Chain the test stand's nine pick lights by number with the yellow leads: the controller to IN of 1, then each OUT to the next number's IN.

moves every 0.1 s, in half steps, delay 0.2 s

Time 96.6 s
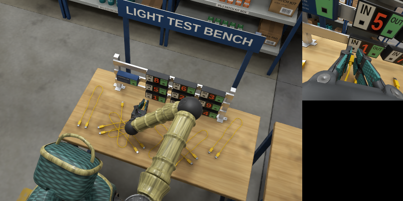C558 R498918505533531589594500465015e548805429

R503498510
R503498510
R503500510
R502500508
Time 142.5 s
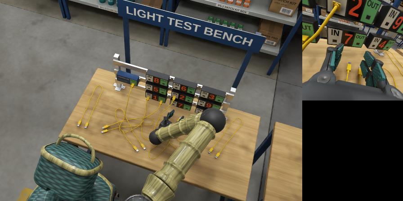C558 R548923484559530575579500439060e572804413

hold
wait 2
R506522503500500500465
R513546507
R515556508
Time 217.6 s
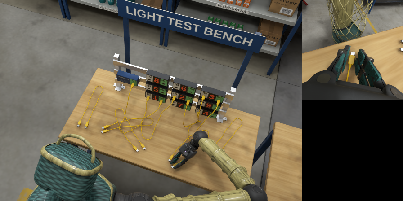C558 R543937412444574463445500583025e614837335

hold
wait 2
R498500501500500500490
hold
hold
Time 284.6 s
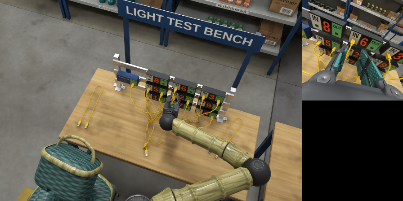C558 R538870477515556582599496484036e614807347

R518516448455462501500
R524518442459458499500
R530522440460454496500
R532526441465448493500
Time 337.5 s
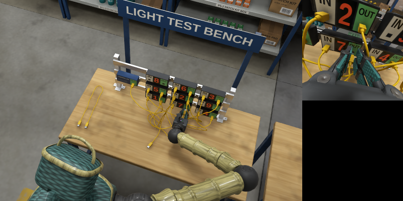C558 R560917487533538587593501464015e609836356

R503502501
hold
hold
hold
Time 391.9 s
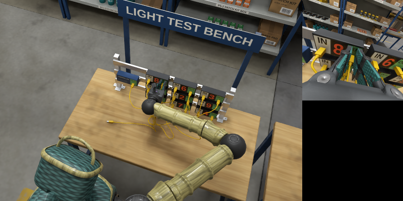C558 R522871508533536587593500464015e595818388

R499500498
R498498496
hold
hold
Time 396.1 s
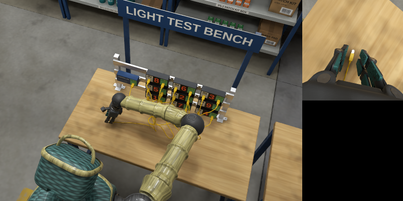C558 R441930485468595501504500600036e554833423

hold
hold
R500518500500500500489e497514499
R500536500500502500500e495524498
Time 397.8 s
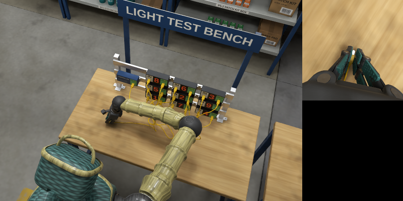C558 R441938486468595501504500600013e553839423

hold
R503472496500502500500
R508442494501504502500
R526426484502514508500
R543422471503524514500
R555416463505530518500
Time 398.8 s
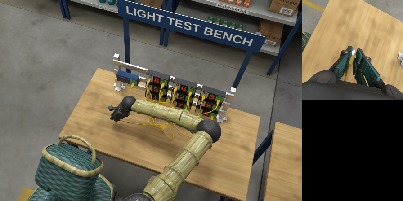C558 R453913478458590514527498596013e575827409

R585442447513544525500e597502369
R593462441516548523500e589520355
R595480440518550522500e579532347
R587500446520546521500e559540357
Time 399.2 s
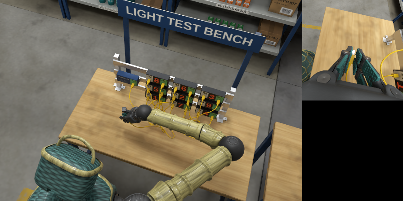C558 R472896466451578538560498580013e602825376

R575516454520540517500
R569528460518538513500e529526399
R566538462517536511500e523510418
R561544462518534509500e515504438
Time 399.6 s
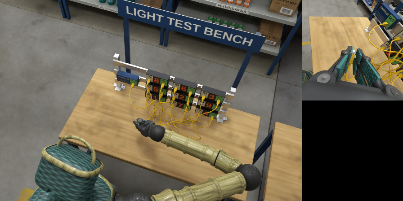C558 R491897454458565564583499556013e612832348

R559552463517532507500e509506452
R559562465517530507500e506506468
R557570466518530504500e500512487
R557578466518532504500e496526493
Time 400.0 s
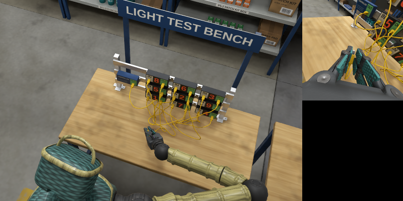C558 R505908445473553580594499533013e615833337

R556582464518532504500
R553580468517528502500
R544572477517524502500
R526560507514516502500
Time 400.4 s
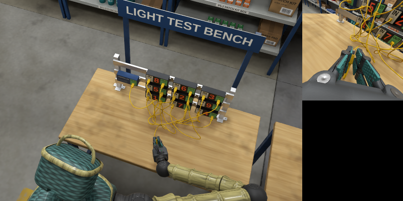C558 R518925437491541591599500510013e613841335

R509548531512508501500
R500532538506502499500
R498522530502500499500
R499512521
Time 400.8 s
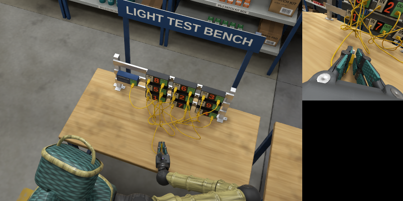C558 R523937440499532595600501501013e610849341

R499508512
R498506505
R499506503
hold
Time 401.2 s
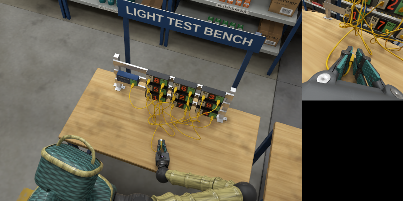C558 R523940444499531595600500501013e609850343

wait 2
R499506503500500500494
R499506503500500500494
R499506503499500498494
hold
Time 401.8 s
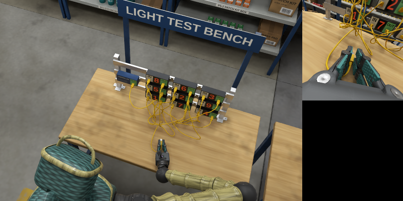C558 R523940444499531595600500501012e609851343

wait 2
R501498502
R501476502
R509450500498502492500e513474482
R533434494493506470500e518460475
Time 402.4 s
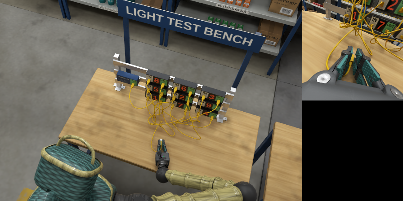C558 R523939444499531595600500501012e609849342

R561428491490510449500
R579428491489514436500
R589432490487516426500
R595442487486518421500
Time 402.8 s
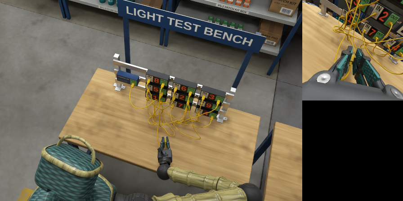C558 R532924443513535593596473497012e613839337

R595450487486518421500
R595462487486518421500e502492495
R596472489486518420500e501498497
R596486489486518420500e498504505
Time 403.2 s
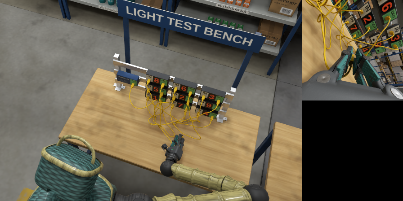C558 R553912440542528587565424493012e615833334

R591492498487518426500
R580494533490514442500
R568494566494508463500
R549494583497504481500
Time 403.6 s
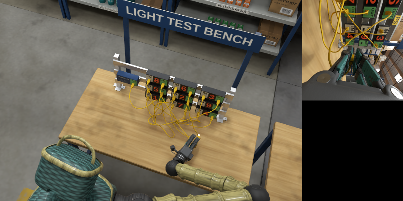C558 R574909440561507579513401499012e615834336

R535492581
R524492573e492504529
R521492566e492506524
R519494562
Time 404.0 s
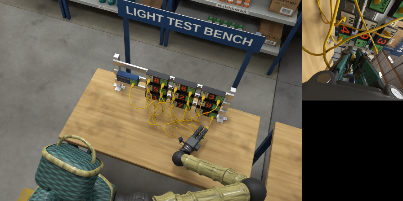C558 R584908457564500577500400500012e613834344

R514492562
R494488557
R472484550
R454480542
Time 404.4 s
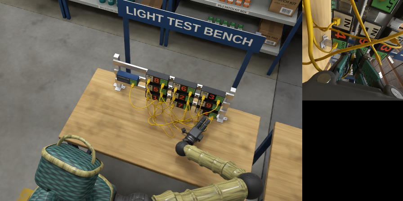C558 R588907471564500577500400500012e611835351

R448480534
R452484525
R463488519e490508523
R475492513e492510515
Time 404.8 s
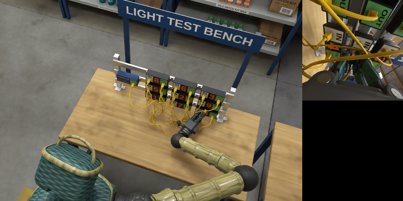C558 R579903479563500577500400500012e608836360

R484494508
R489494506
hold
hold
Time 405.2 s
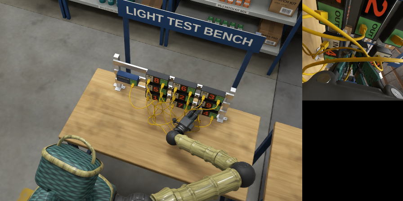C558 R574901482563500577500400500012e606837362

hold
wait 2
R498498505
R500498509498500501500
R500498509
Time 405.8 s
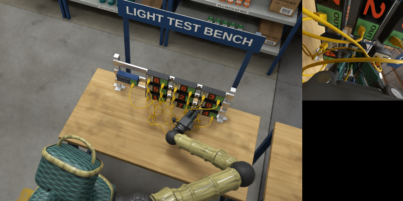C558 R574901482563500577500400500012e606837362

R502498508497500499500
R502498508
R501498511
R501498511
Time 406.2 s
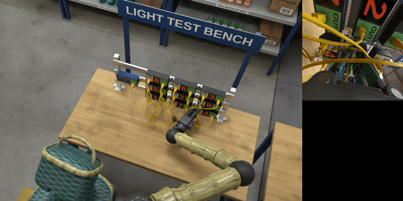C558 R574901484563502577500400502012e606837363

R502498508
R502500508
R502500512
R503500514
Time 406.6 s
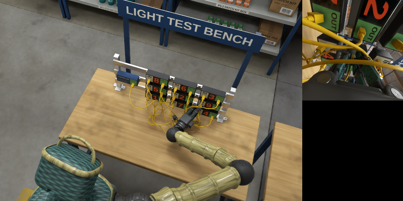C558 R575901486563501577500400502012e606837364

R498500501
hold
R496500497500500500500
R496500497
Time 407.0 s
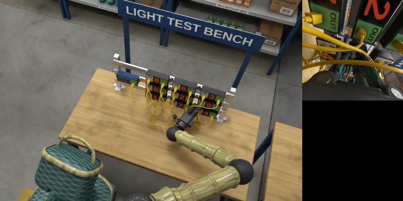C558 R575901487563501577500400501012e606836364

hold
hold
hold
R496500502
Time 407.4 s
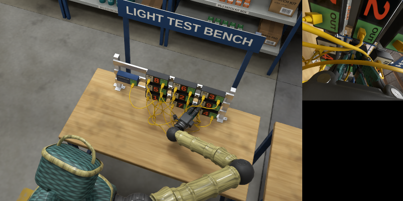C558 R575901487563501577500400501012e605836364

R498500505
R500500509
R502500512
R504500516
R506500520
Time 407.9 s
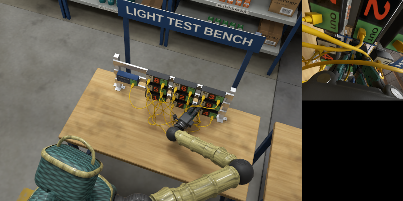C558 R575901487564501577500400501012e605837365

R507500523
R508500525
R510500528
R508500525
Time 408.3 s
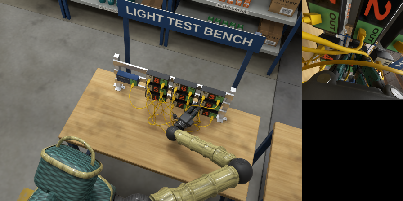C558 R576901488565501576500400501012e604837366

R507500523
R505500518
R505502513
R502500508
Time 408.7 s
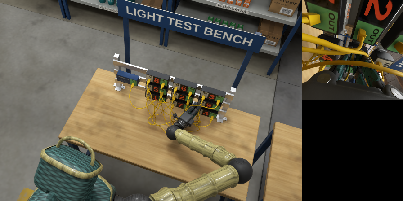C558 R576901488565501576500400501012e604837367

R500500504
R498500501
R496500500
hold
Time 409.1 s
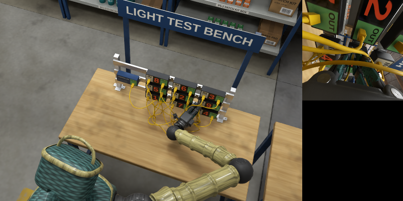C558 R576901488564501577500400501012e605836366

hold
R497498499500500500500
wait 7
R497498499500500500526
R497500499
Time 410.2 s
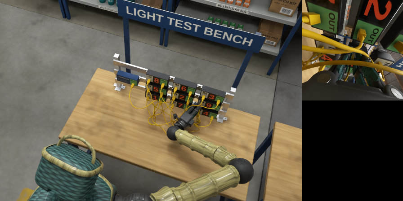C558 R576901488564501577500400501012e605836366

hold
hold
hold
R497500499
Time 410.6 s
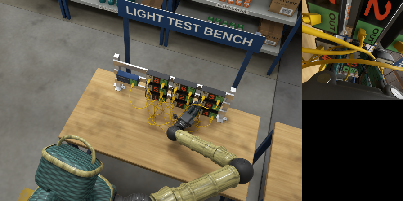C558 R576901488564501577500400501038e605836366

R496500497
R492498484
R486498469
R480498452
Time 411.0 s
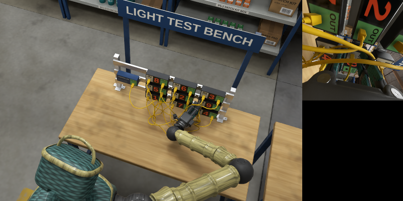C558 R575901488564501577500400501038e605836366

R473496440
R470494432500500500500
R469494431
R471496434e511504469
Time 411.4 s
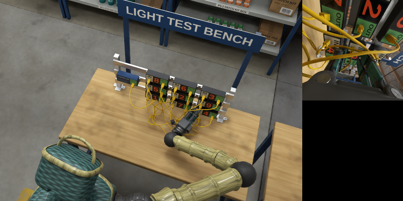C558 R570900474564502577501400502038e608835360

R473494440e509508470
R479494450e507504478
R483498464e505498488
R490498476e503500492
